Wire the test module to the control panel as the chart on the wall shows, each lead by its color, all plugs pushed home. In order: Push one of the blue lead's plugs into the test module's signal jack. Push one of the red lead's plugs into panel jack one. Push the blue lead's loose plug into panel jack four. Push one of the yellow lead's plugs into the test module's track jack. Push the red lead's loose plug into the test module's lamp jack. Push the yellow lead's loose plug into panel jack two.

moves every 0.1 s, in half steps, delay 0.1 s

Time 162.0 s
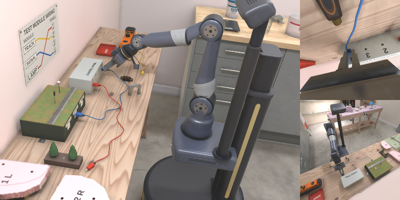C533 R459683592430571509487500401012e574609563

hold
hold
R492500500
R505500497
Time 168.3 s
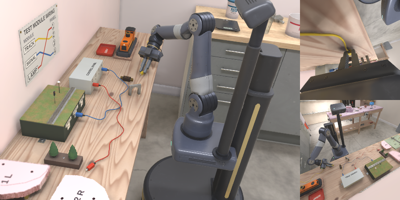C533 R507691608469570436590500456012e568612581

R493454473500508500500
R491448460500506500500
R485442444
R480446430500500500500
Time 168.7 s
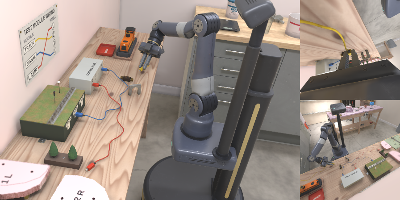C533 R505681601466570437588500452012e573609572

R478456417502496501500
R474468407
R471478404500496500500
R466486401
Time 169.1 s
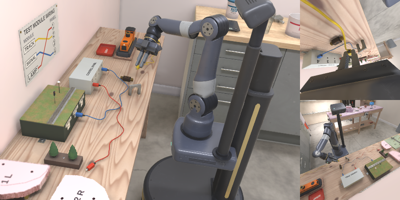C533 R500673585467571438588500453012e578608564

R463492404
R459496403
R453498408
R445500409500504500500
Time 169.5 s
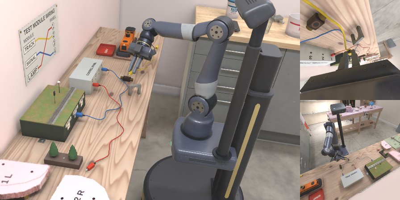C533 R491670560468571437589500454012e583608560

R439502414500506500500
R437502416498508501500
R438504418498510501500
R444506420499516502500
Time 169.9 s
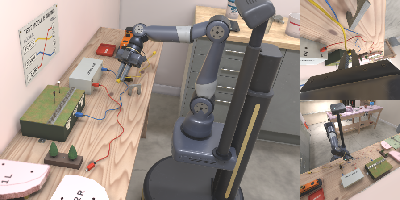C533 R479671543466571438587500451012e580608561

R449506415500520500500
R461506416500526500500
R468510414499532502500
R475510414501534502500
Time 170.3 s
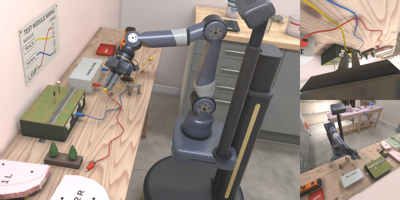C533 R468672522456571445577499437012e576608560

R479510413502536501500
R482510416500538500500
R484508418499538502500
R484506425499538502500
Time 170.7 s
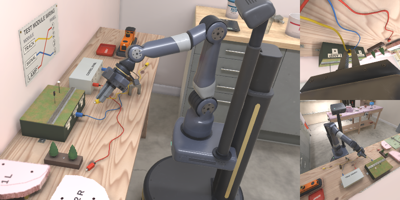C533 R463675503442571460558500418012e572609556

R485506435498538499500
R486506446498538499500
R487506457499538502500
R488506463499540504500
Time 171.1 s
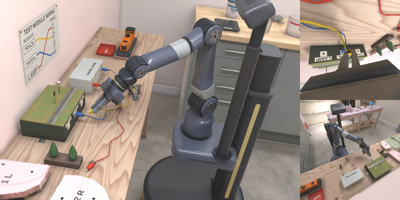C533 R460676489434571477533500406012e565611548

R487506465499538502500
R482508468499536502500
R477512471499534502500
R476514475498530501500
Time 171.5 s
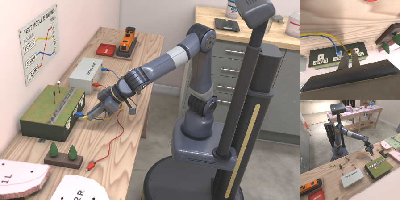C533 R458678481429570494509501400012e560613540

R475514478498524501500
R478514483500516500500
R480514488500510500500
R485508494500506500500
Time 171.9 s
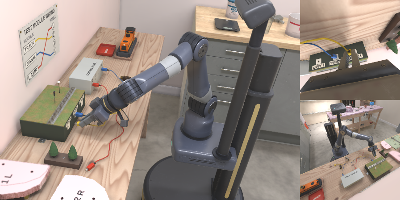C533 R452682476429570508489500401012e551619530

hold
hold
hold
hold
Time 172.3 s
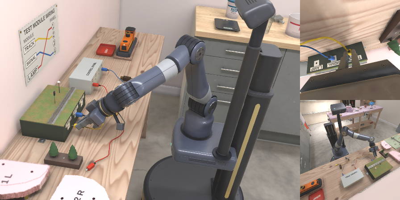C533 R450683475429570509488500401012e550620529

R501500502500502500500
R501498504
hold
hold
hold
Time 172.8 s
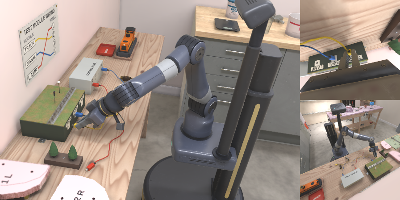C533 R450683475429570509487500401012e550620529

R501502498
R501504496
R496504499
R491500502
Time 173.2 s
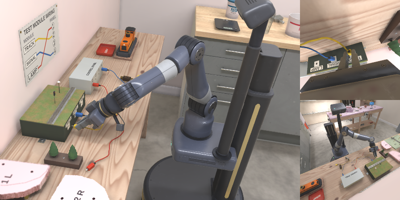C533 R450684475429570510487500401012e549621528

R489500503
R487498503
R484498504
R484498504
